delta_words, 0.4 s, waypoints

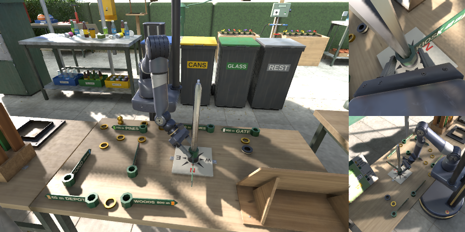R 87 665 716, 66 65 -38, -50 0 -87, 62. Base. Camera 729, 0 54 84, 100 0 0

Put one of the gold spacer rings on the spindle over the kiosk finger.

R left 39 up 42 away 28 tipaway 2 cw 1 B500500500
